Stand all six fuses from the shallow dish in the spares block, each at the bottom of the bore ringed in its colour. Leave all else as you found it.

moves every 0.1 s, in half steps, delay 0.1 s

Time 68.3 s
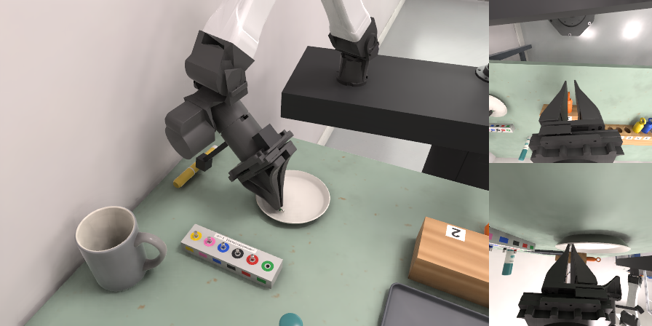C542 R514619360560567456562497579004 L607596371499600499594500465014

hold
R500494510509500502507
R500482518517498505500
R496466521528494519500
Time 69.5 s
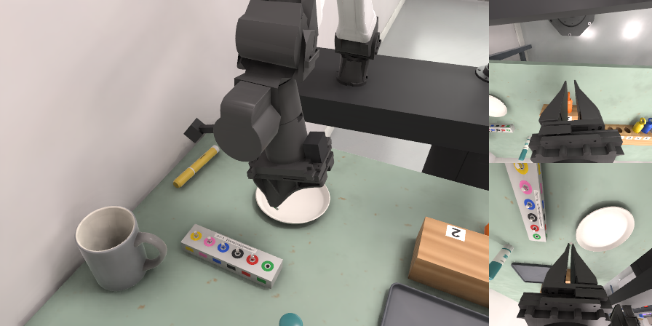C542 R511606348514599495541499591004 L607596371499600499594500465014

R457470448531472600500
R461474441524470599500
R467480437520470598500
R473488438513472591500
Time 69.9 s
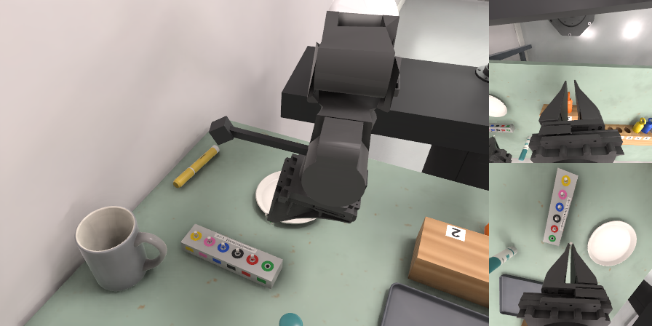C542 R509604339472596506525501597004 L607596371499600499594500465014

R478494441509474582500
R483502448504478571500
R487508458504480558500
R492514469503484544500
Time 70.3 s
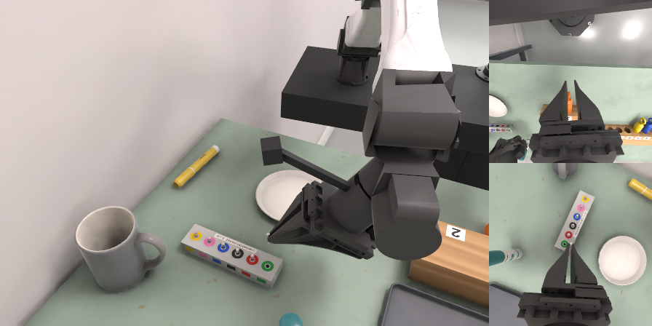C542 R509606332442581506512502599004 L607596371499600499594500465014

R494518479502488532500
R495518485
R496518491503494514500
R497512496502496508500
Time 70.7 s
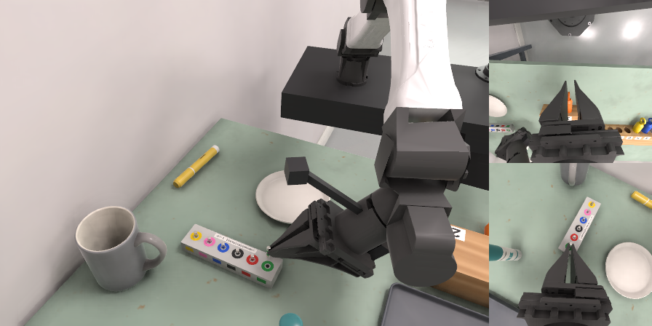C542 R509609330433574504508501600004 L607596371499600499594500465014

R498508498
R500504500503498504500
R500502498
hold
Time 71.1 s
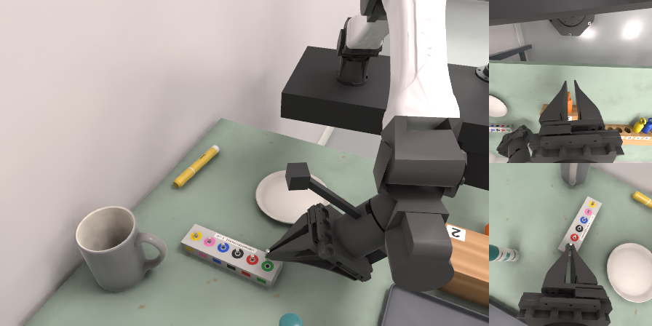C542 R509610330432573504507501600004 L607596371499600499594500465014

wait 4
R500504498501498494500
R500510498501498485500
R502514498500498482500
R504514497500498478500
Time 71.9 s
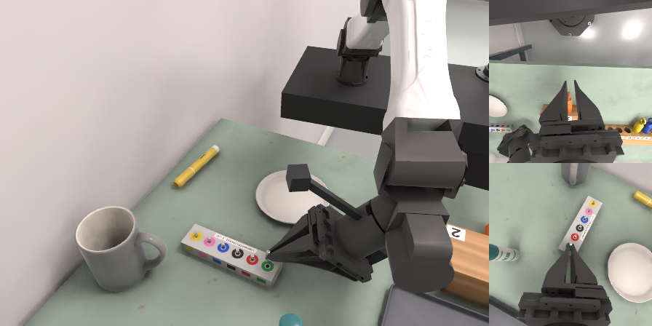C542 R508611330433574505507500600004 L607596371499600499594500465014

R504510497498498482500
R504504497
R504500497
hold
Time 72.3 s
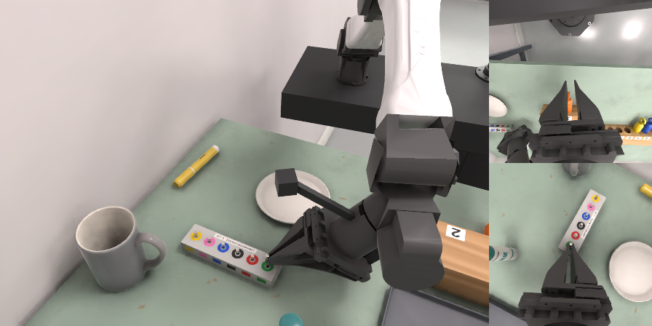C542 R508613330439579504507501600004 L607596371499600499594500465014

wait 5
R502504498
R504508497
R503514495
R503516495
R501520496
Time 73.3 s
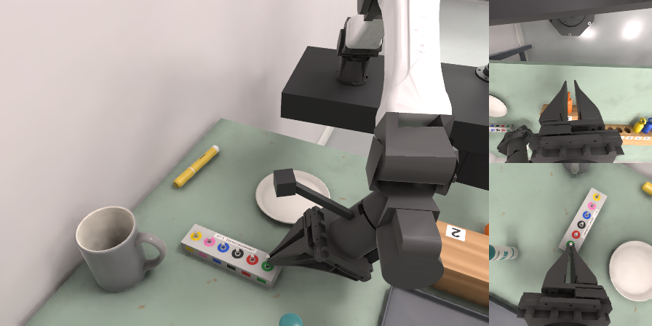C542 R509613330439580504507501600004 L607596371499600499594500465014

R502518498500498500500
hold
hold
R502512500
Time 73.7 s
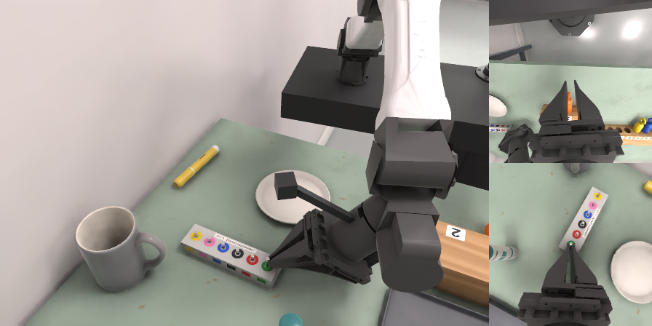C542 R508614330438579504507501600004 L607596371499600499594500465014

hold
hold
R500498500502500498500
R496486501502500500500
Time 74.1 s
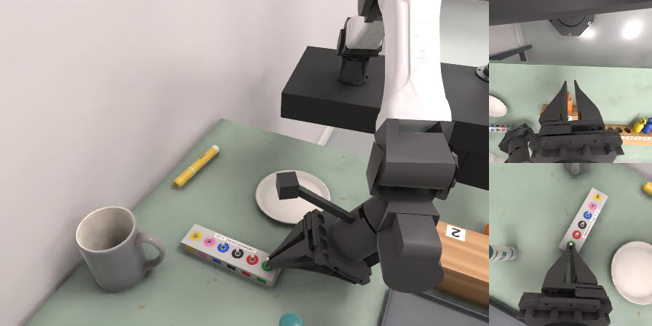C542 R508614330438578503507501600004 L607596371499600499594500465014

R498484500499500496500
R502488502499500494500
R505498503501498494500
R505508503
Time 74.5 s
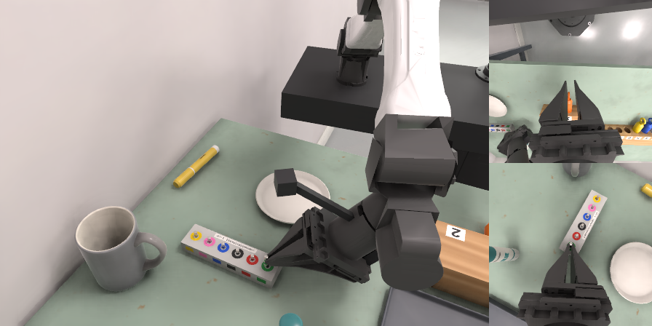C542 R508612330438579503507502600004 L607596371499600499594500465014

R505512503
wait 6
R503504495499498496500
R505506493
R507508493
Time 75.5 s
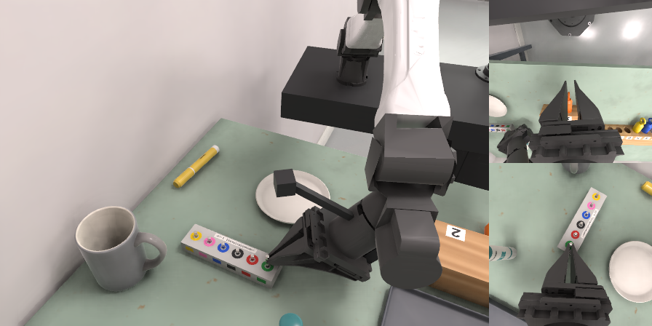C542 R508614331439579504507501600004 L607596371499600499594500465014

R505510493
R503514495
R502518498
hold
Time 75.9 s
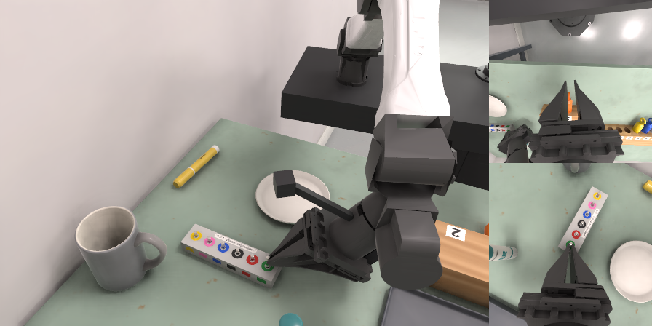C542 R509614330440580503507501600004 L607596371499600499594500465014

hold
hold
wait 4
R502508498500498498510
hold
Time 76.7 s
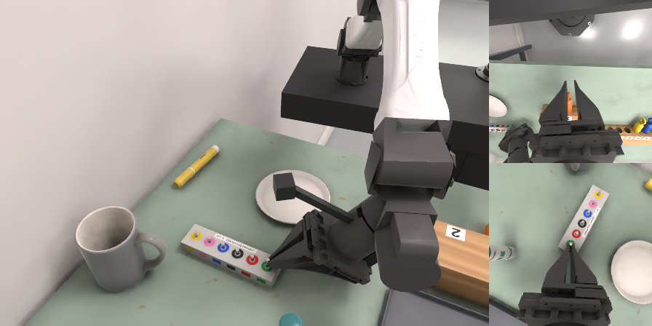C542 R509615330440580503507501600004 L607596371499600499594500465014

hold
hold
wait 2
R507492505503500495500
R513478512505500493500
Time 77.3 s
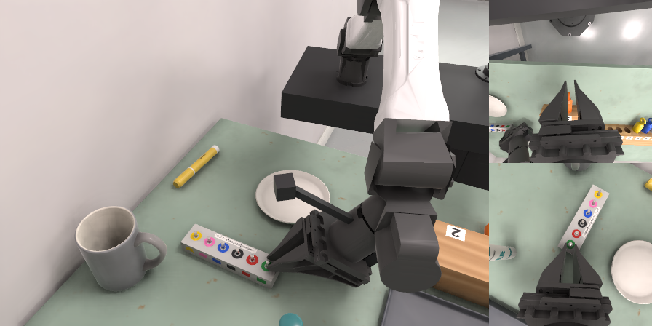C542 R509615330439579503507501600014 L607596371499600499594500465014

R521456522506502489500
R529436531507502484500
R540426537506502478500
R550424543505502473526
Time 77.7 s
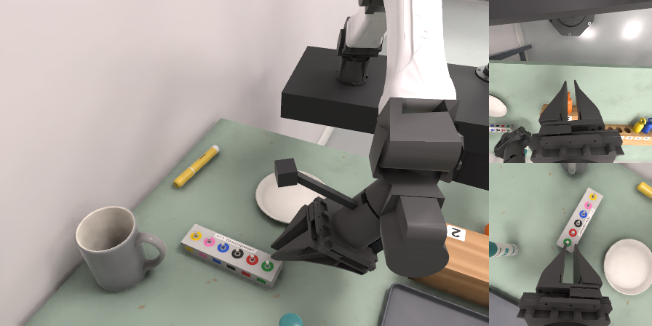C542 R511607332443582504506500600014 L607596371499600499594500465014

R552432543502504471500
R551444541500504471500
R544460534501502475500
R534472528500502480500
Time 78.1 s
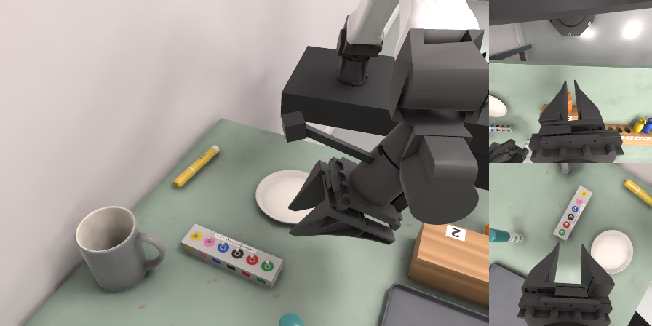C542 R518597336452588503507501600040 L607596371499600499594500465014

R524480520
R517488515500502490500
R512492510
R507494507499502496500
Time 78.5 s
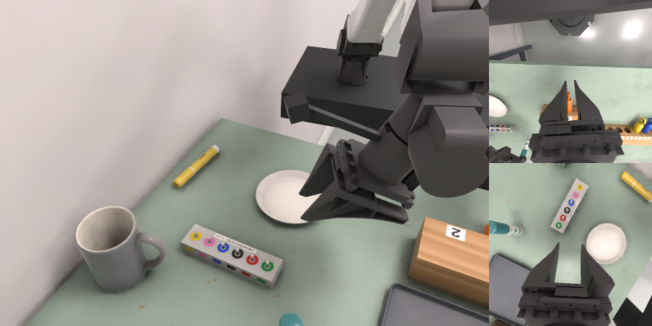C542 R520594338457590502506500600040 L607596371499600499594500465014

hold
hold
hold
hold
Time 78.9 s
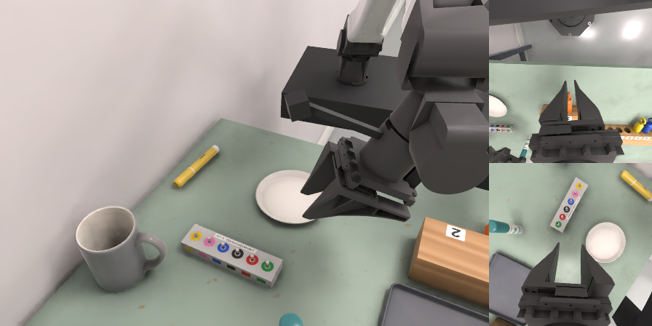C542 R520594338457590502506500600040 L607596371499600499594500465014

hold
hold
hold
hold
